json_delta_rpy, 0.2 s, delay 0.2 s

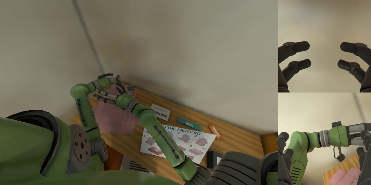R 389 224 449, 46 89 5, 78 -38 -49, 126, tips 18 -74 147, 18 74 147, -18 74 147, -18 -74 147. L 560 253 368, 83 -46 -32, 39 88 -25, 50, tips 18 33 132, 18 -33 132, -18 -33 132, -18 33 132. Base. Camera 109 13 843, 58 9 -81, 16 -99 0

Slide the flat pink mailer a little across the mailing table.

{"left": {"position": {"x": -0.3, "y": 0.1, "z": 0.1}, "grip": 0.40}, "base": {"forward": 12.7, "left": 1.6, "turn_left": -1.0}}
